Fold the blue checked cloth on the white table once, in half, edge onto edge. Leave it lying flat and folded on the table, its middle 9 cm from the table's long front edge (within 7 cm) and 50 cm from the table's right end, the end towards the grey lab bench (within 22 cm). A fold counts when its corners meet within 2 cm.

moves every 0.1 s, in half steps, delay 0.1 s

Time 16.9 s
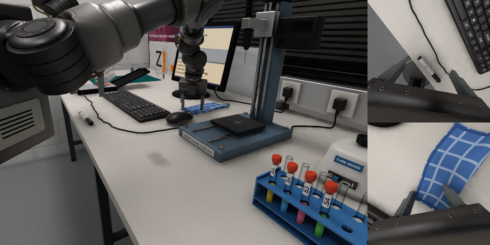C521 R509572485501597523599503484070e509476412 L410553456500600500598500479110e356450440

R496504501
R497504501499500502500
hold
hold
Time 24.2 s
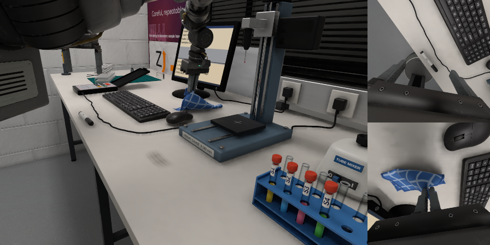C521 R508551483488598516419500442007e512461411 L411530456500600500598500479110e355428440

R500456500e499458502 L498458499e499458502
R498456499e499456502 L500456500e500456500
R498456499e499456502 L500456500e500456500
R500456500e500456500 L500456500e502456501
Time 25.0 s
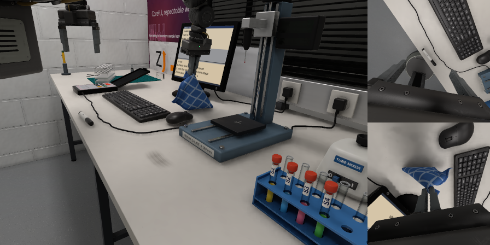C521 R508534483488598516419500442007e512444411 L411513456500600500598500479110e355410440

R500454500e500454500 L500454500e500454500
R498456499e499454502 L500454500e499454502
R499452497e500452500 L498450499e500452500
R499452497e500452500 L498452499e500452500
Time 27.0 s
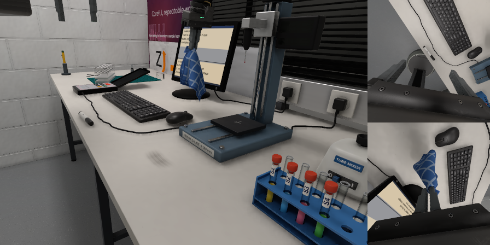C521 R508511483488598516419500442007e512421412 L411490456500600500598500479110e356387441

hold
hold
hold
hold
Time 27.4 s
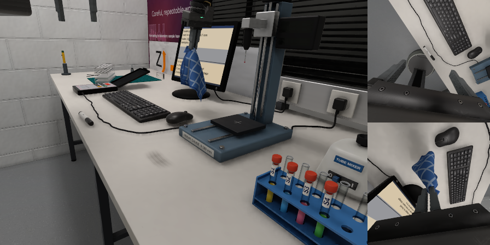C521 R508511483488598516419500442007e512421412 L411490456500600500598500479110e356387441

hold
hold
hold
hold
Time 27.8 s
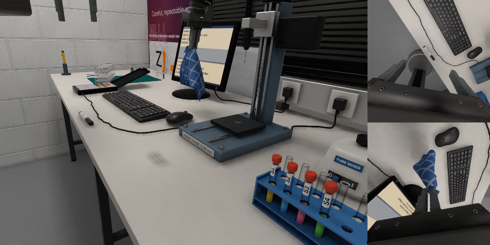C521 R508511483488598516419500442007e512421412 L411490456500600500598500479110e356387441

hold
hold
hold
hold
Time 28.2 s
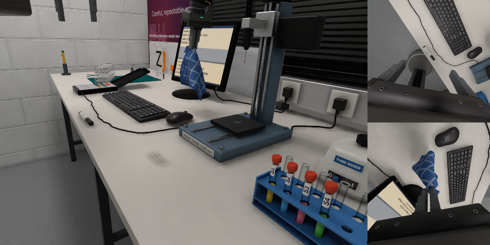C521 R508511483488598516419500442007e512421412 L411490456500600500598500479110e356387441

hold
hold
R489498494500494500500
R479498487500486500500
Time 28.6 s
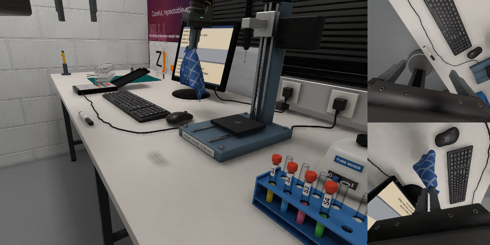C521 R508511483488598516419500441007e512421412 L411490456500600500598500479110e356387441

R465500473500474500500
R456502460500462500500
R446506448502450501500
R442508441501442503500
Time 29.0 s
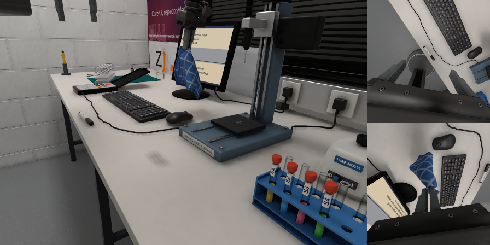C521 R500512476484598513435500424007e514418408 L411490456500600500598500479110e356387441

R440508438501438503500
R444510439501438503500
R445510437501438503500
R446510436499438504500
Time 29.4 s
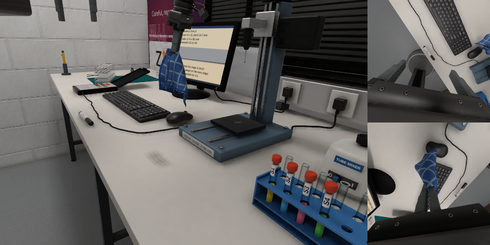C521 R488514464479598507472501404007e516415405 L411490456500600500598500479110e356387441

R447512430499438504500e505496491
R449516424499438504500
R451522412499440504500
R457526401499442502500
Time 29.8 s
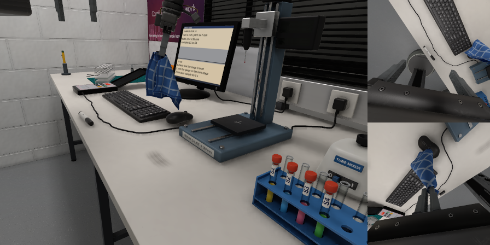C521 R478517449476597496514500401007e517414403 L411490456500600500598500479110e356387441

R459530394499446502500
R464534387500448500500
R470538387498458499500
R480538388498468499500e522526484
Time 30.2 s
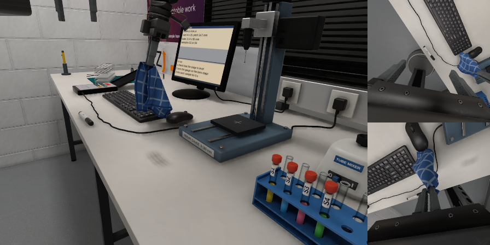C521 R471524427479597489547500412007e518415401 L411490456500600500598500479110e356387441

R491540394500482500495e530534474
R498540398500492500500e534538467
R503542402e526532473 L501500498
R507542408e523524476
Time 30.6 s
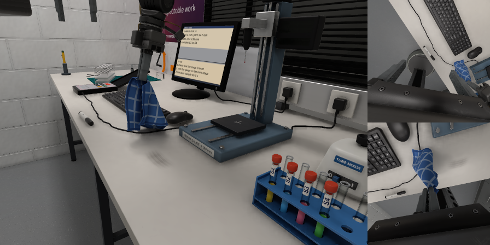C521 R470532407480597487554500416002e524422395 L411490456500600500598500479110e356387440

R513542411e518518478
R518540420e523526470
R525540424e530538455
R530542428501500498500e531538451
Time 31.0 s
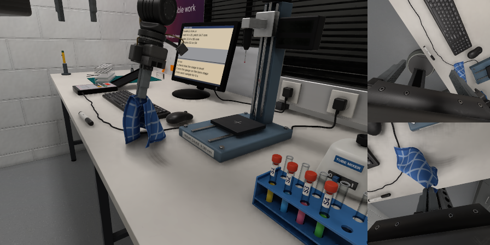C521 R473540391480597487554500416002e529427389 L410490456500600500598500479110e356387440

R532544428e526536452
R532542430e529538438
R532542430501500498500e532542424
R532542430
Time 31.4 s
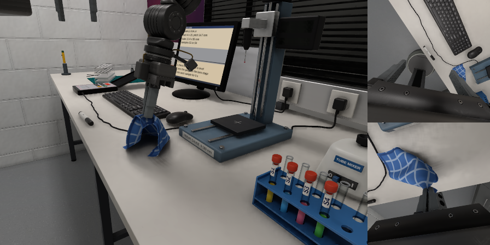C521 R480549377481597487554500416002e535435377 L411490456500600500598500479110e356387440

R531538432
R532534437501500498500
R534530442
R533526444501500496500e506530382
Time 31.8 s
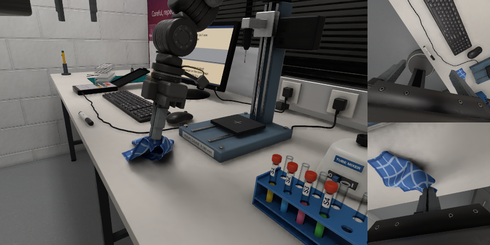C521 R486556364481597488554500416002e539442357 L411490456500600500598500479110e356387441

R531524445501500498500e501518401 Le501500503
R529524444e497494451
R531524445501500498500
R533522444
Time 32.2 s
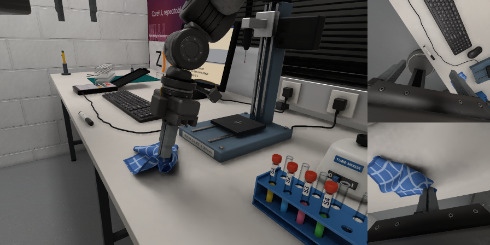C521 R492561353482598488554500416002e539442345 L411490456500600500598500479110e356387441

R532522447
R531520451501500498500
R526520454
R521520463
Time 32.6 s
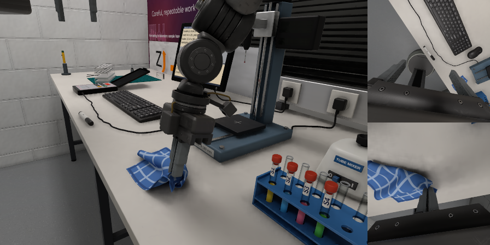C521 R498565344483598489554500416002e539441345 L411490456500600500598500479110e356387441

R515522473
R509524486
R504524493
R501520498
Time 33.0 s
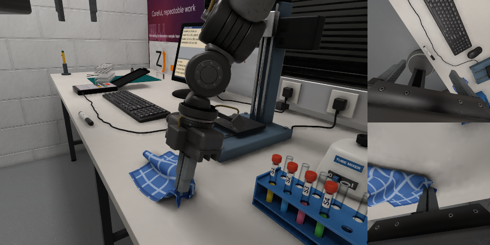C521 R500570340483598489554499416002e539444341 L411490456500600500598500479110e356387441

R497514501
R499510502
hold
R499502502
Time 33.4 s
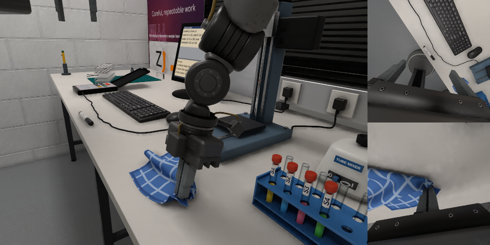C521 R500572340483598488554499416002e539447339 L411490456500600500598500479110e356387441

hold
hold
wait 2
R501500496500500500516
R505500491
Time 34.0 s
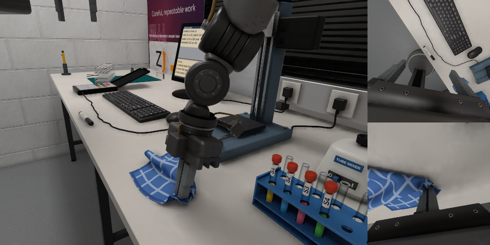C521 R500572340483598489554499416002e539447339 L411490456500600500598500479110e356387441

R509500486500500500534
R509502484
R509502484500500500524
R509500484
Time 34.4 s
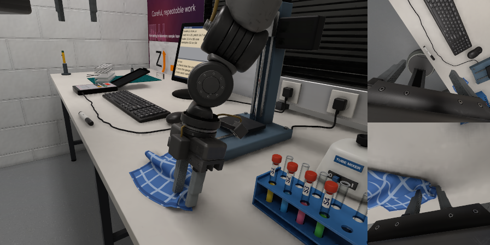C521 R502572338483598488554499416043e539446339 L411490456500600500598500479110e356387441

R508500488
R504500493
hold
hold
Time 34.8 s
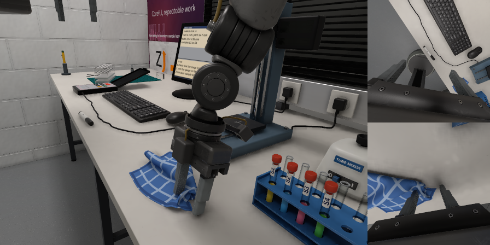C521 R503572336483598489554499416054e539445340 L411490456500600500598500479110e356387441

hold
R498490499
R498482499500500500503
R496468501
R492460506503500499514
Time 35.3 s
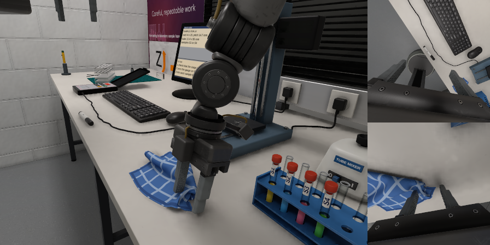C521 R503570336483598489554499416056e539442343 L411490456500600500598500479110e356387441

R479460514504500493500
R465470522508500490516
R453482529508500488500
R446490530511500487517
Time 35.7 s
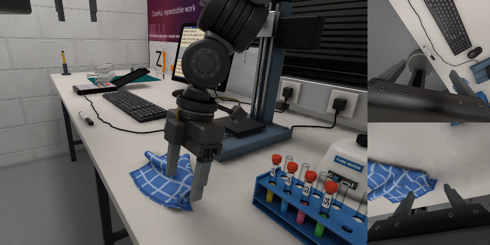C521 R498563339488599492554500416085e539439345 L411490456500600500598500479110e356387441

R443492534511500485500
R445492532509500484507
R458494526508500488500
R471496518504500493500
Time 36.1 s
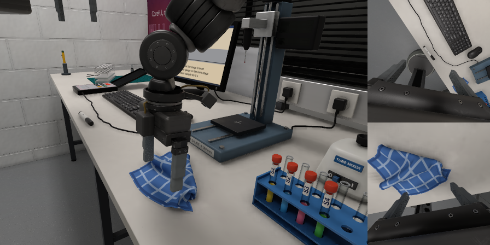C521 R488561345498600498554500416105e538448336 L411490456500600500598500479110e356387441

R487498508503500497500
R494500504
hold
hold
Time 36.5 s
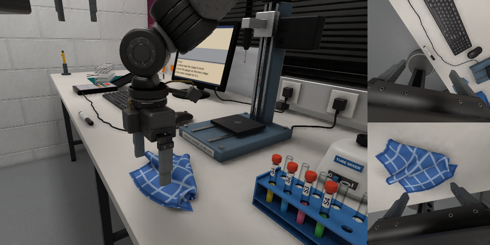C521 R485561346500600500554500416105e538451334 L411490456500600500598500479110e356387441

hold
R501508503500494500500
R502518507500488500495
R504532514500482500500
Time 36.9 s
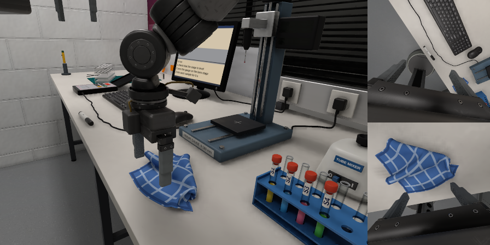C521 R485563347500600500557500418102e538452333 L410490456500600500598500479110e356387441

R503542516498478499497
R502544513500480500500
R500538506500488500500
R499528502500494500500
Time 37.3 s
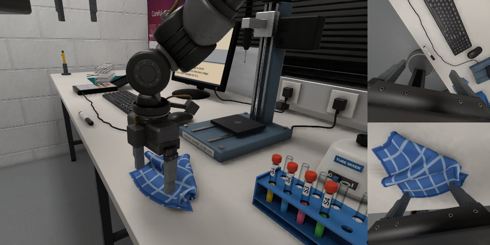C521 R486571349500600500567500426099e535462327 L411490456500600500598500479110e356387441

R499518502
hold
hold
hold
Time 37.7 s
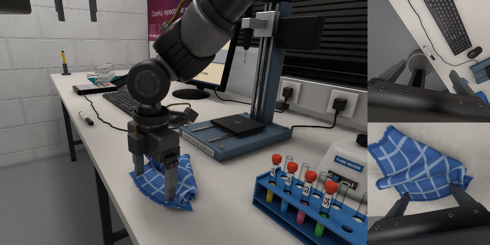C521 R486573350500600500568500426099e534464325 L411490456500600500598500479110e356387441

R500500500
R500502500
R500504500
R500506500
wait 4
R500504500
R500504500500506500500
R500504500500512500500
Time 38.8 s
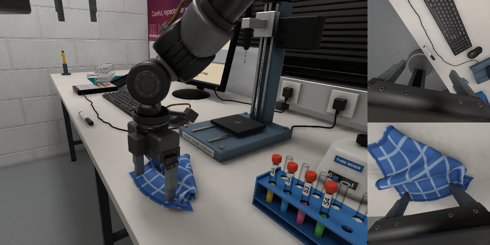C521 R486573350500600500568500426099e534465325 L410490456500600500598500479110e356387441

R502504501500522500500
R504504501500530500500
R504506499500538500500
R504506499500540500500
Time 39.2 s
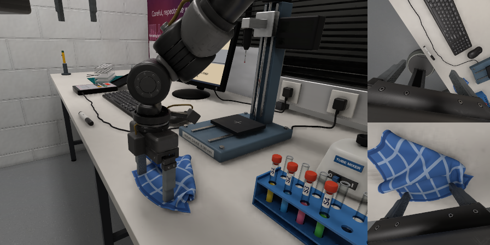C521 R486573350500600500556500417099e534464325 L410490456500600500598500479110e356387441

R504504499500542500500
R504504501500542500500
R504504501500542500500
R504506501500540500500
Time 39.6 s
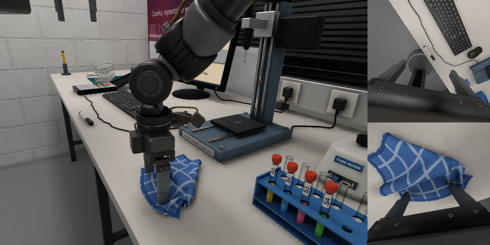C521 R487573350500600500531500405099e534464326 L410490456500600500598500479110e356387441

R504506499500542500500
R504504499500542500500
R504504499500542500500
R504506499500540500500
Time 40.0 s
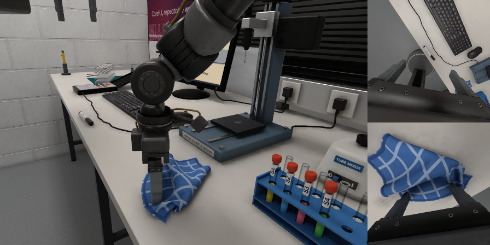C521 R488573350500600500505500400099e535463326 L410490456500600500598500479110e356387441

R503506499500540500500
R503504499500542500500
R503504499500542500500
R505506497500542500500
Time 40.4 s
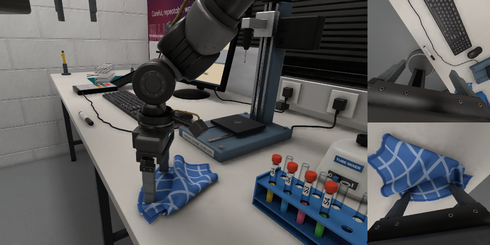C521 R488573350500600500478500402099e535462326 L410490456500600500598500479110e356387441

R503506497500542500500
R503506497500542500500
R503504499500540500500
R505504497500540500500
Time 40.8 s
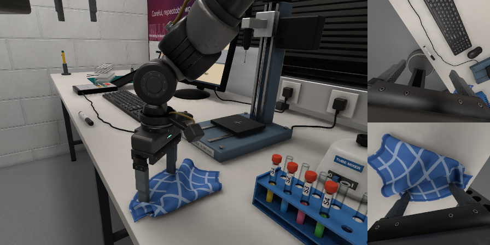C521 R489573350500600500453500412099e535462327 L410490456500600500598500479110e356387441

R505506497500542500500
R503506497500542500500
R503506497500542500500
R503504497500540500500
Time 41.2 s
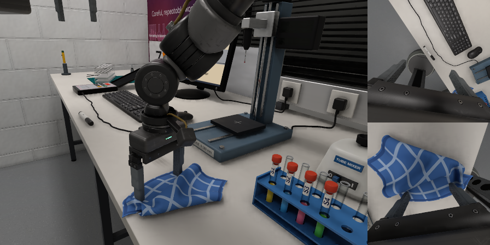C521 R489573349500600500431500428099e535461327 L410490456500600500598500479110e356387441

R502504494498540499500
R500506494500542500500
R497506491500542500500
R497506489500542500500
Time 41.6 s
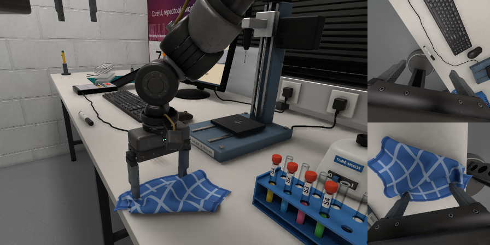C521 R489573348500600500414500449099e535460327 L410490456500600500598500479110e356387441

R497504489500542500500
R497504489500542500500
R497506491500540500500
R495506490500540500500
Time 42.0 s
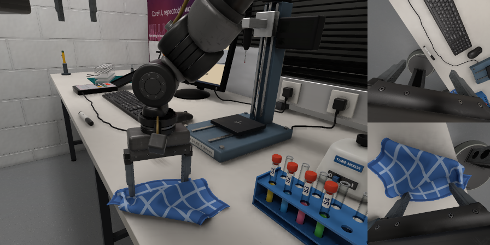C521 R489573347500600500404500474099e535460327 L410490456500600500598500479110e356387441

R496506488500542500500
R494504487500542500500
R492504487500542500500
R490506486500542500500
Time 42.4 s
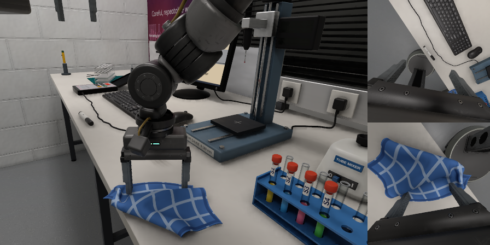C521 R488573345500600500400500500099e535460326 L410490456500600500598500479110e356387441

R487506483498542499500
R485506482498542499500
R485504482500540500500
R485504482500540500500
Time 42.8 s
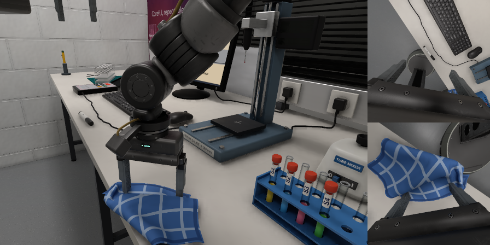C521 R485573342500600500404500527098e535461325 L410490456500600500598500479110e356387441

R485504482500540500500
R485506482500542500500
R484504484500540500500
R484504484500540500500
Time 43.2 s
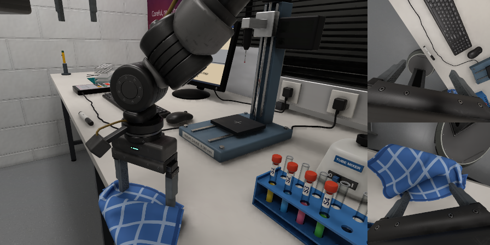C521 R483573339500600500415500552098e534462322 L410490456500600500598500479110e356387441

R485506487500540500500
R485504487500542500500
R485504487500540500500
R487506489499536502500
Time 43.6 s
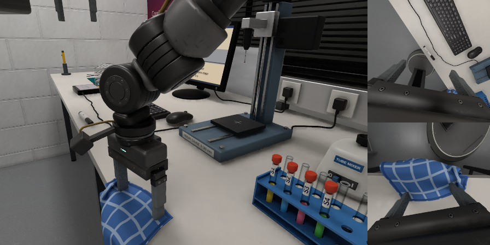C521 R480573336500600500432500573099e532464319 L410490456500600500598500479110e356387441

R490504491499528502500
R494504494500520500500
R496504494500512500500
hold
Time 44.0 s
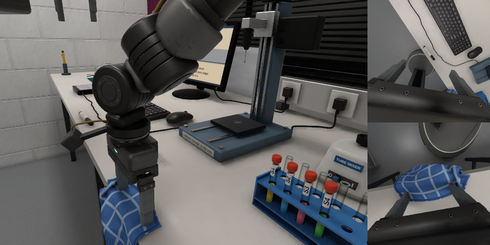C521 R478573335500600500445500583099e532465318 L410490456500600500598500479110e356387441

R499506497
hold
hold
hold
